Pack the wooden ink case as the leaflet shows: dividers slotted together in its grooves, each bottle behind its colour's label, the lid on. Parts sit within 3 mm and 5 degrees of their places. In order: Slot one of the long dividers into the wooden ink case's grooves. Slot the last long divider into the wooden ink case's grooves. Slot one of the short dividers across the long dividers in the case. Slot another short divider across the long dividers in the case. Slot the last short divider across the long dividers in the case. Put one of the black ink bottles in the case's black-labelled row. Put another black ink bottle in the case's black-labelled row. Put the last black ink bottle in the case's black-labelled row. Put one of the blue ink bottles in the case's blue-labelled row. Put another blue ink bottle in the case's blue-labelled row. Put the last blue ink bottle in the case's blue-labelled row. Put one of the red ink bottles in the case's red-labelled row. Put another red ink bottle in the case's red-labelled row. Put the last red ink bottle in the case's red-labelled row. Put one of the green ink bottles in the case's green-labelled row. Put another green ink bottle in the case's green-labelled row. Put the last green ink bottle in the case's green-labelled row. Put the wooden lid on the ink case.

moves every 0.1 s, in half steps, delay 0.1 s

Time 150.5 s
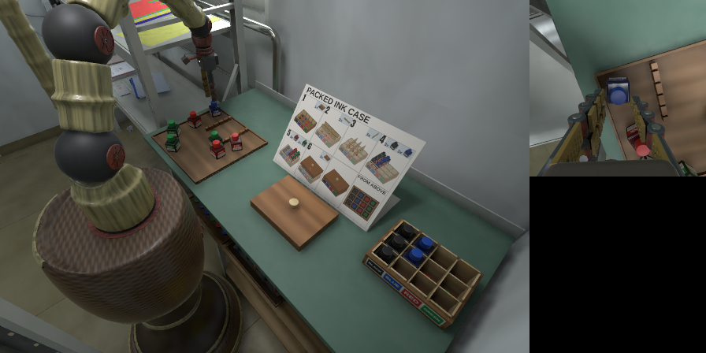C545 R441649525501600500546500411038e424521438

hold
hold
hold
R499494494
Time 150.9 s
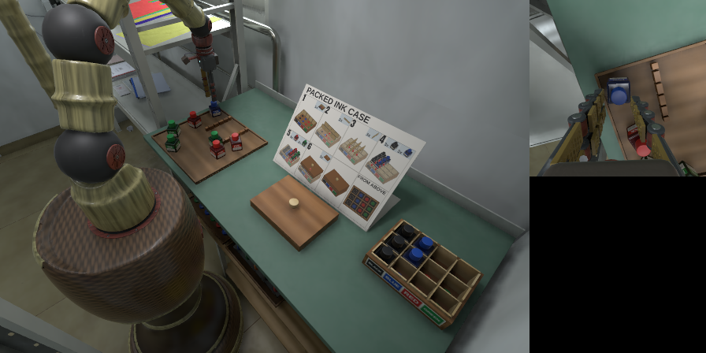C545 R441649525501600500546500411038e424521438

hold
R499496494
hold
hold
R500512497
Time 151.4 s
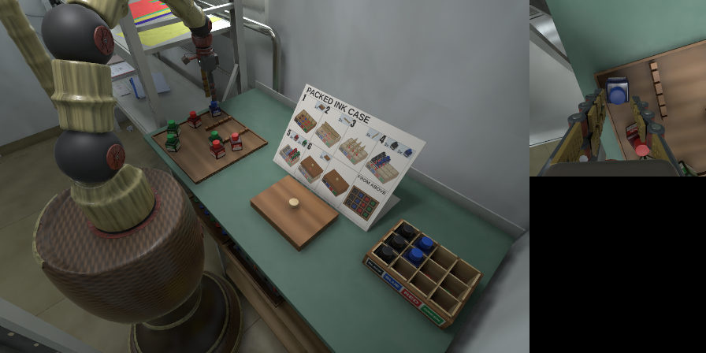C545 R441649525501600500546500411038e424520437

R501528498
R500534497
R498526499500500500477
R498512496
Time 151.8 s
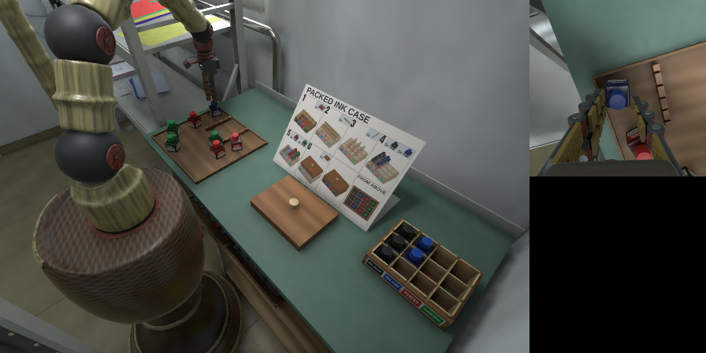C545 R441655525500600500546500411038e424524440

R500502497
hold
hold
hold
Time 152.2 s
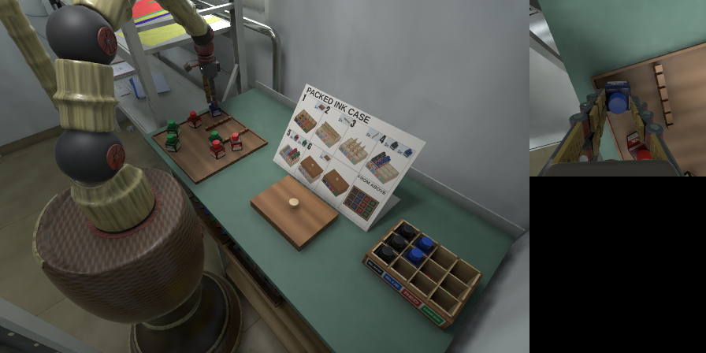C545 R441656525500600500546500411028e424524440

hold
hold
hold
R498474496
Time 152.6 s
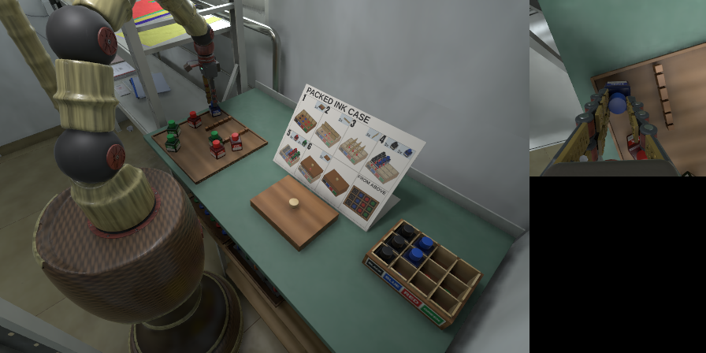C545 R441656525500600500546500411025e424524440

R498450496
R500414497
R502396491
R521396468500498500500
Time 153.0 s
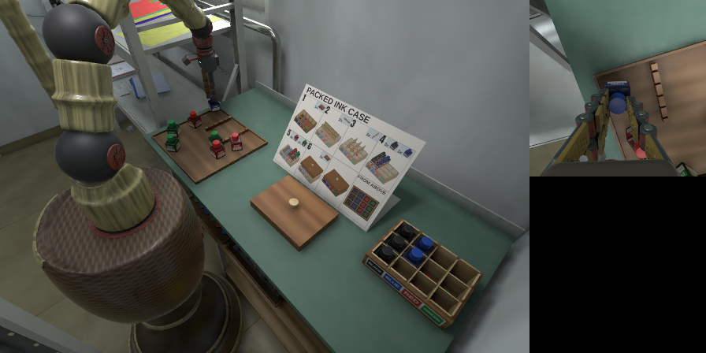C545 R441644525501600501546500411025e423517434

R543418437
R565452411499498502500
R575482398499496502500
R578500391
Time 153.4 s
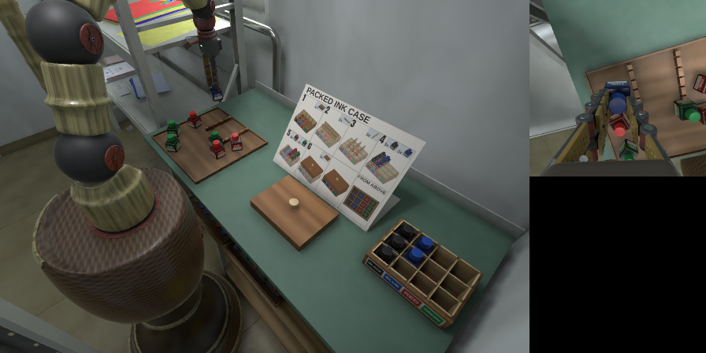C545 R452630511500600501548501412025e427506420

R578500394498496499500
R577500392
R577500392498496499500
R578502391498496499500
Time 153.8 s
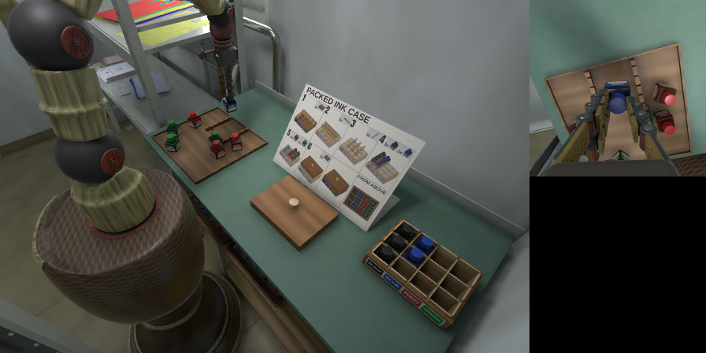C545 R468631489499600501550501413025e432501407

R580500392497496497500
R580500392497496497500
R580500392498496499500
R580500392498496499500
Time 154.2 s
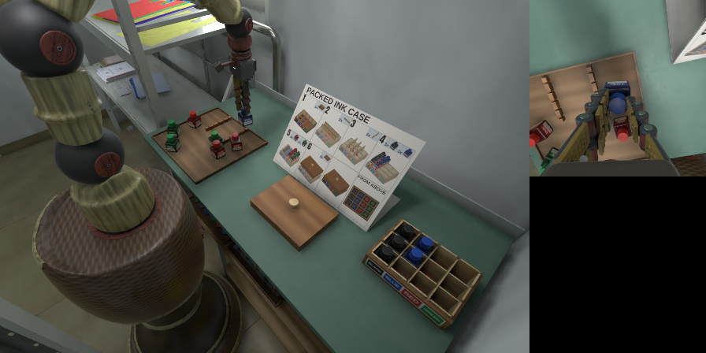C545 R486632466500600501553501415025e437498396

R580500392498496499500
R578500391497496497500
R580500392498496496500
R580500392498496499500
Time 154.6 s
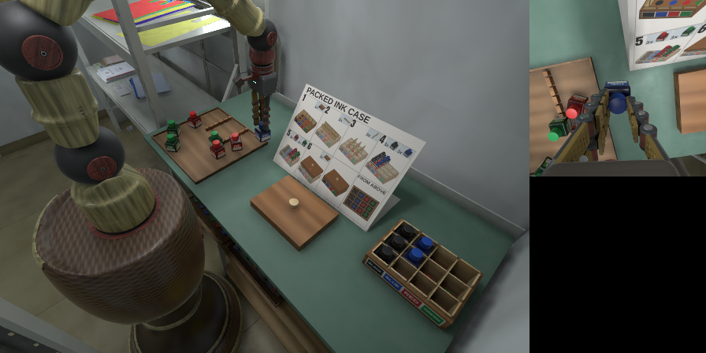C545 R503632444500600501555501417025e442497387

R580502392498496499500
R580502392497496497500
R580502392497496497500
R580500392498496499500
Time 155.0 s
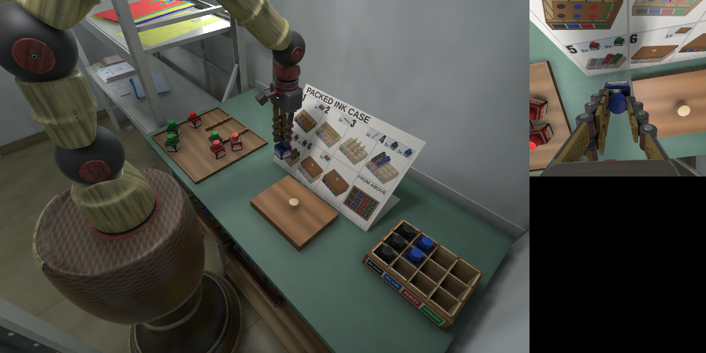C545 R520633421500600501557501418025e449498380

R580498392498496499500
R580500392
R581500393497496497500
R580502392
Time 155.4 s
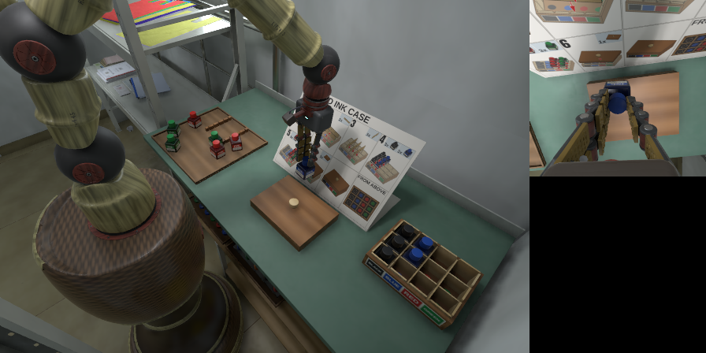C545 R537634399499600501559501419025e458501373

R581500391500496497500
R581500391500496497500
R581500391497496497500
R580500392497496497500
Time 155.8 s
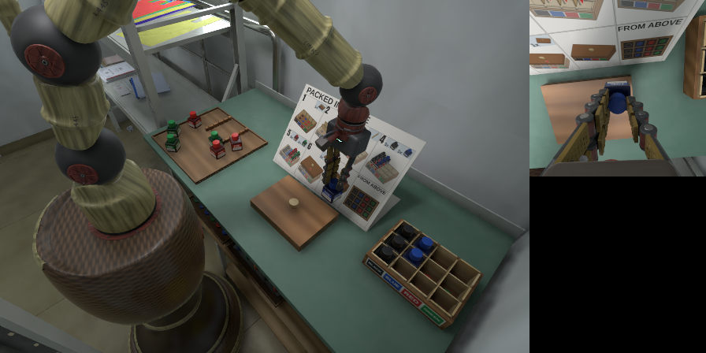C545 R554635376500600501562501421025e469506365

R578500394498496499500
R581500393498496499500
R581502393498496499500
R579502396498496496500
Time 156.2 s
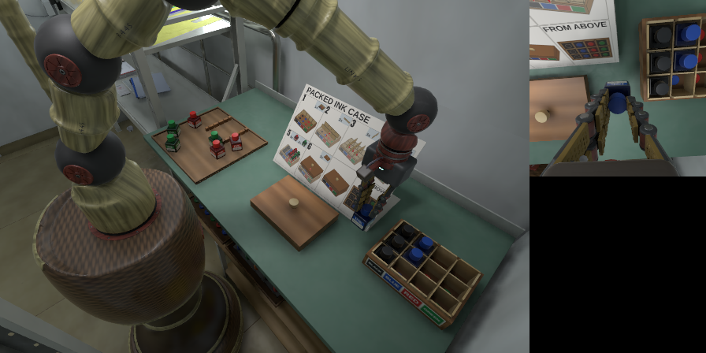C545 R571635354499600500564501423025e482514355

R572500401498496496500
R559498421
R541498443
R525498466
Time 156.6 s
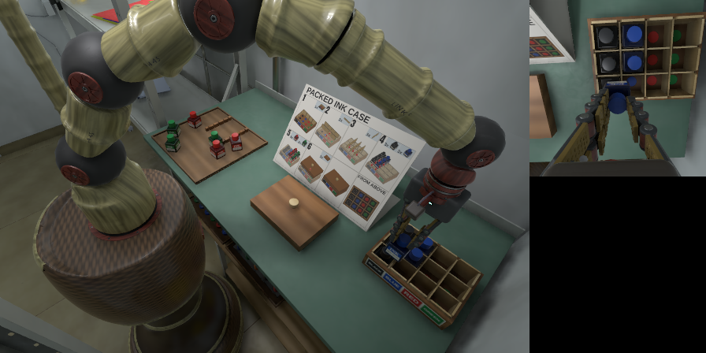C545 R585636335500600500566500425025e490523347

R512496482498498499500
R505494494
hold
hold
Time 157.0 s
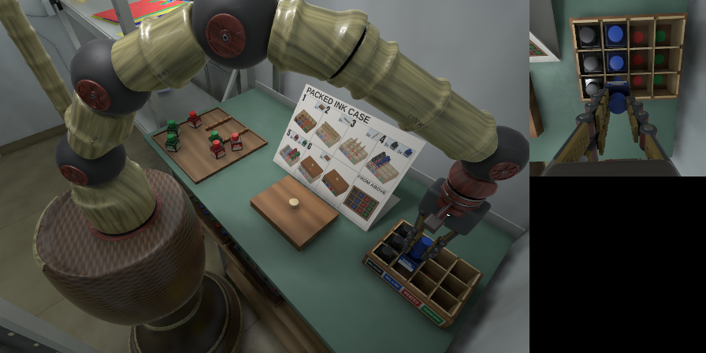C545 R588636331500600500566500425025e492524346

hold
hold
hold
R496496505
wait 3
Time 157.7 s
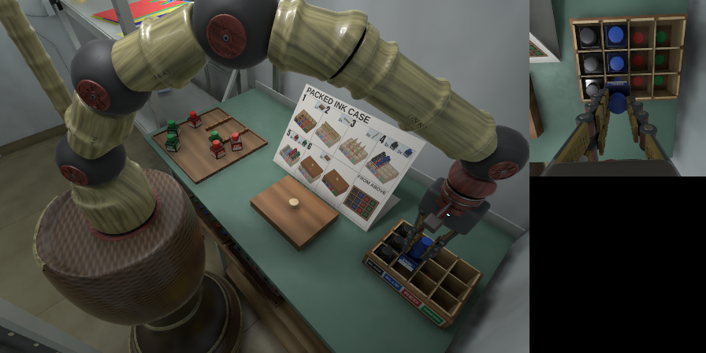C545 R588636331500600500566499425025e492524346

R497506500
R497518500498502499500
R496526502
R496526502
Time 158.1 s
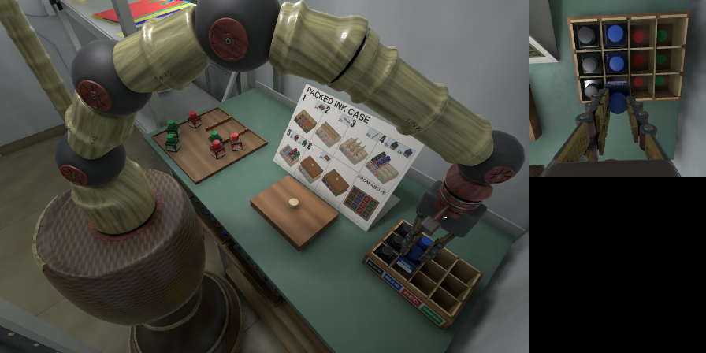C545 R588640331500600499566499425025e493526346

R497524500
R497524500
R497530500
R496538502
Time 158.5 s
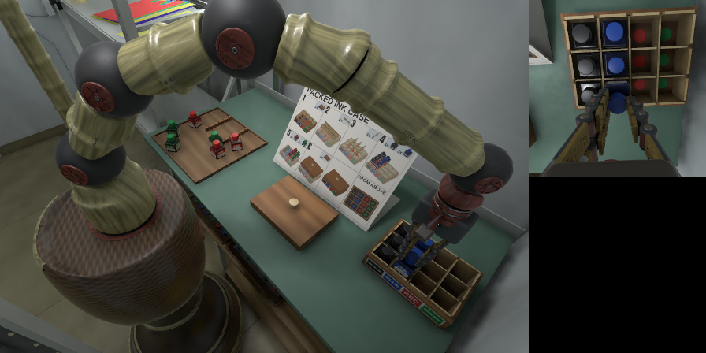C545 R588647331501600499566499425025e495529346

R497540500
R499534502
R497524500
R497512500501500498513
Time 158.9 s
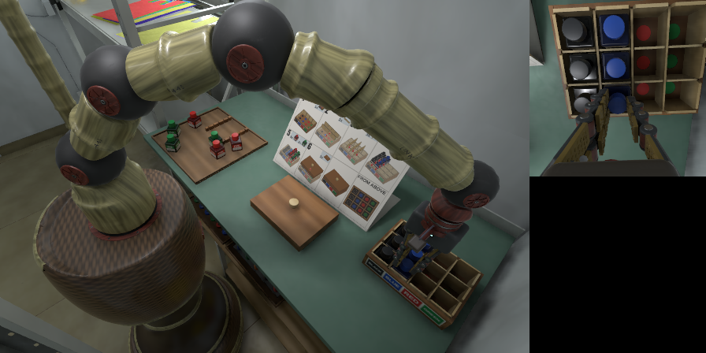C545 R589655331500600499566499425025e497533346

R497502500
R496498502
hold
hold
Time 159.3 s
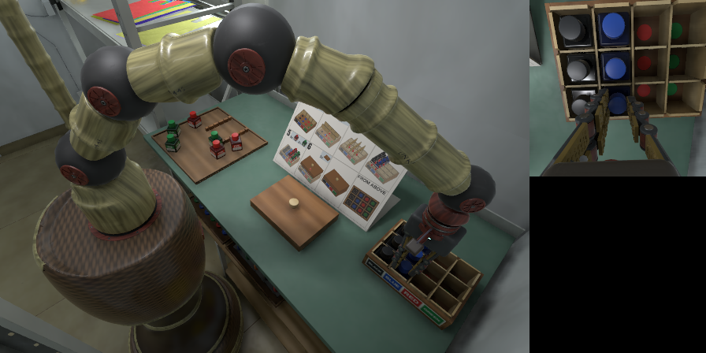C545 R588656331501600500566499425030e497533345

hold
hold
hold
R496468502
R491446508
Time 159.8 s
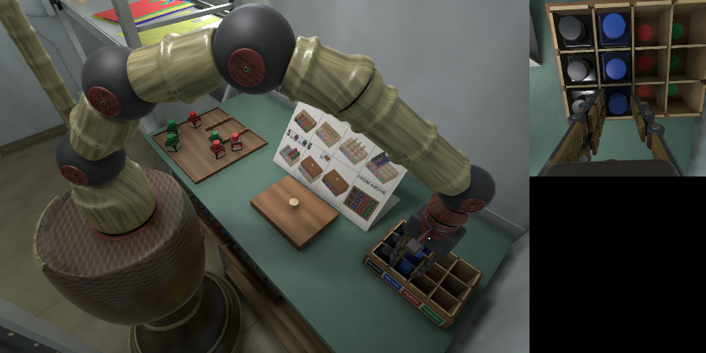C545 R588656331501600500566499425038e496532346

R467446535498502499500
R440470565499506502500
R426486582500508500500
R425496586500508500500
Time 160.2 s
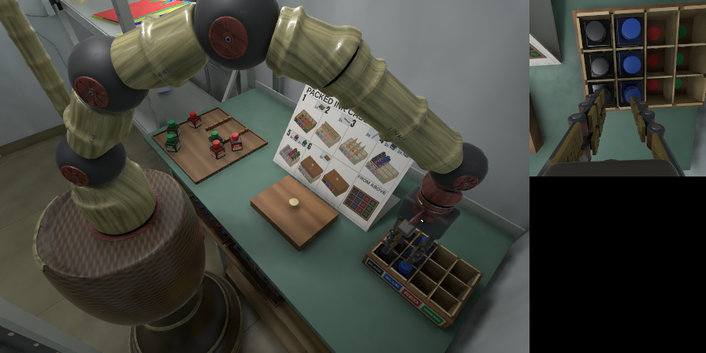C545 R580647340501600499564499423038e488521352

R424500585502508501500
R425498583500508503500
R423498582500508503500
R423498582502508501500
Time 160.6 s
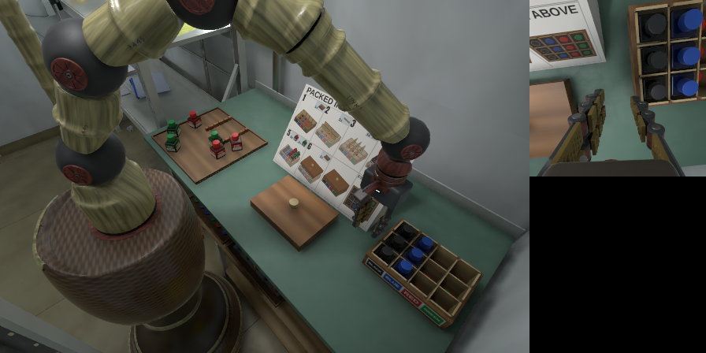C545 R565647358501600499559498419038e478513360

R424498585502508501500
R424498585502508501500
R425498583502508501500
R425498583502508501500
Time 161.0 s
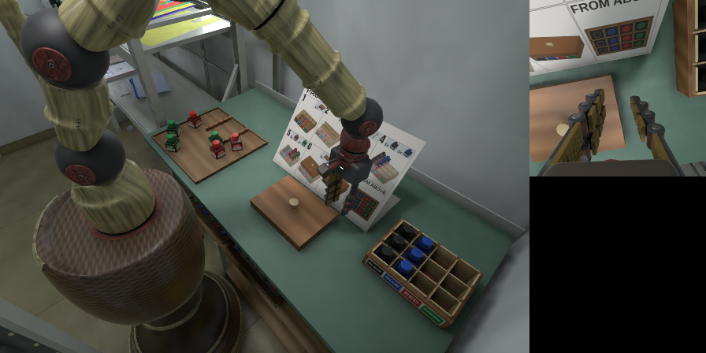C545 R549648376501600499554498416038e468507368

R425498583503508503500
R425498583503508503500
R423498582502508501500
R426498582502508501500
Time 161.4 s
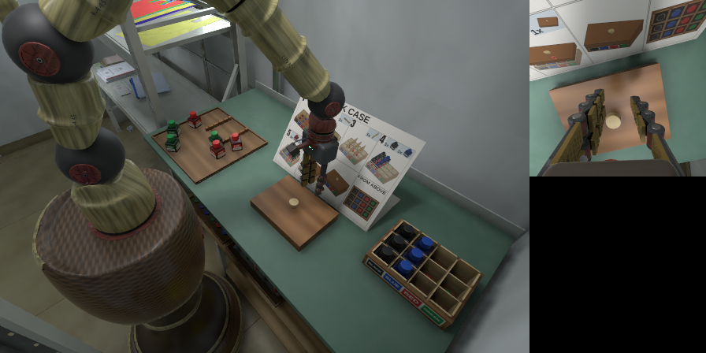C545 R533648394501600499549499413038e459503375

R426498582502508501500
R426498582502508501500
R426498582503506503500
R426500582503506503500
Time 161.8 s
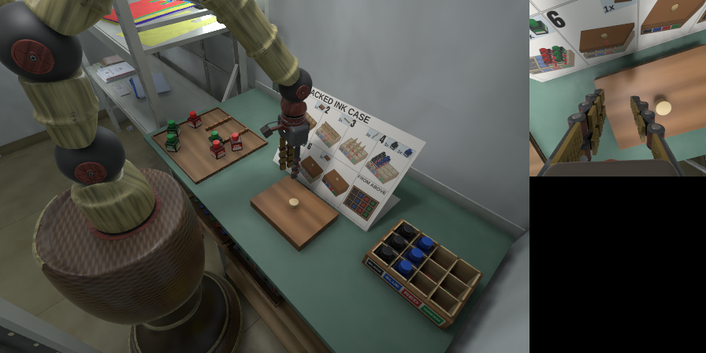C545 R517648412501600499543498410038e451501382

R426498582502508501500
R426498582502508501500
R426498582503508503500
R426498582503508503500
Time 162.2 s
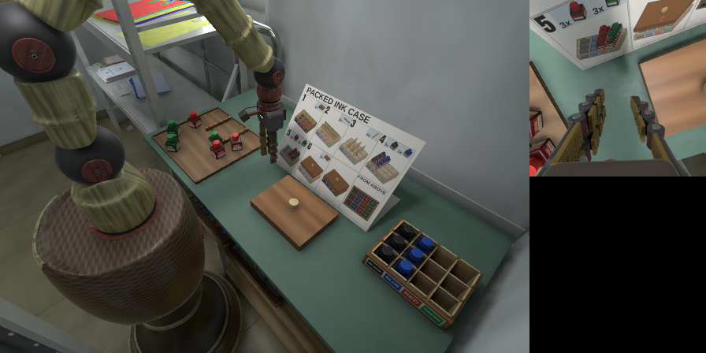C545 R501649430501600499538499408038e444500389

R429498581503508503500
R428498583503508503500
R426498582502508501500
R427498580502508501500
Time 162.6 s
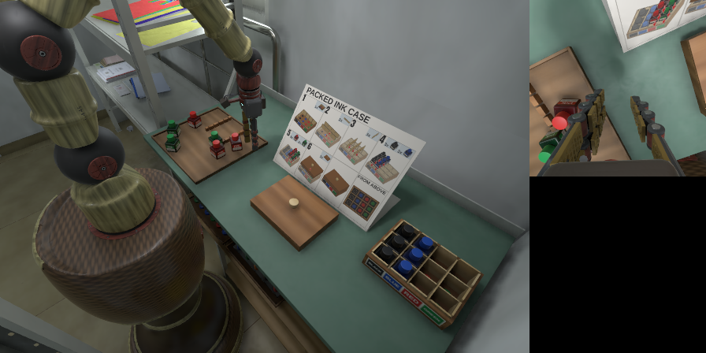C545 R485649448501600500533499405038e438501396

R434498575503506503500
R444498566503506503500
R462496544
R480496522
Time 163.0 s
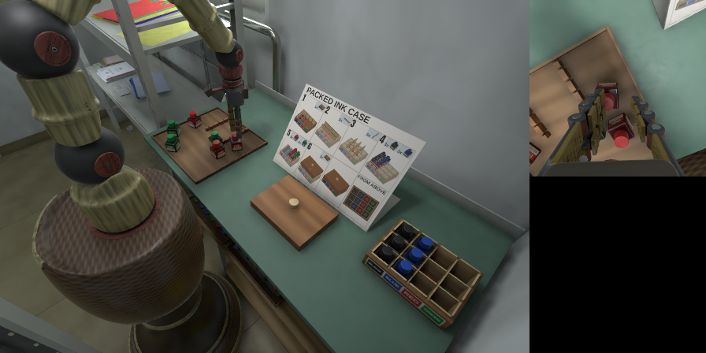C545 R472649463501600500528499404038e434502403

R492496507
R497496500502502501500
hold
hold
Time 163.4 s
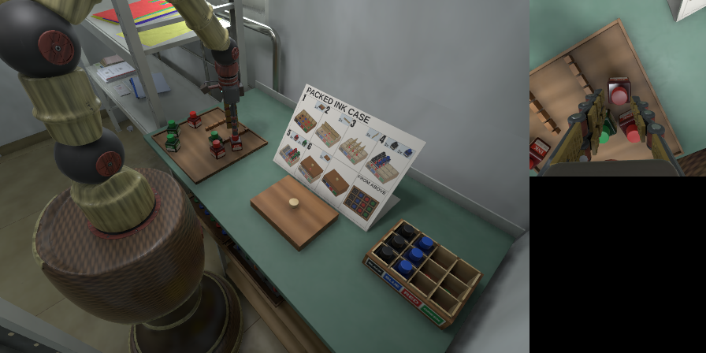C545 R470649465500600500527500404038e434502403

hold
hold
R501498496
R501498493
hold
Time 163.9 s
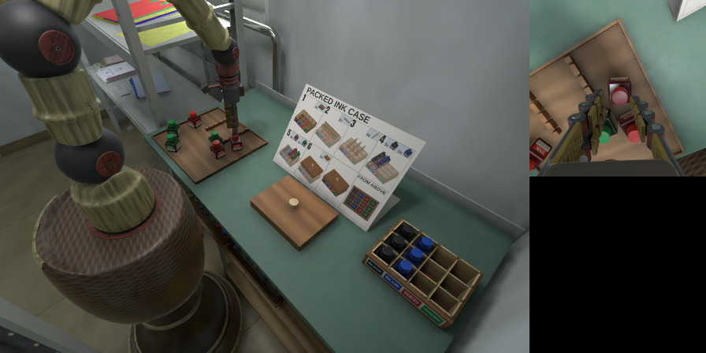C545 R471649465500600500527500404038e434502403

hold
hold
R500512497501498498500
R501526496
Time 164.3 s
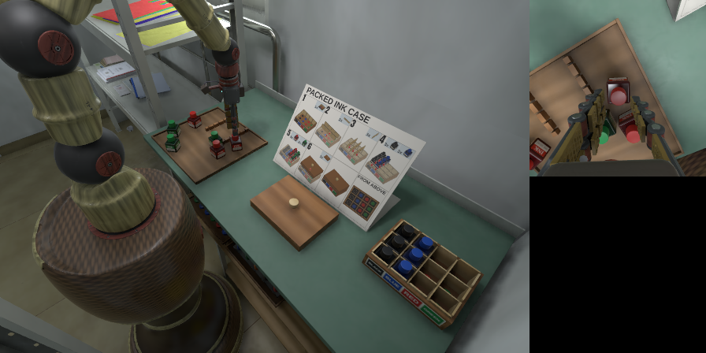C545 R471650465500600501528501404038e434503403

R499530494
R500522497501500498477
R498512496
R497504497
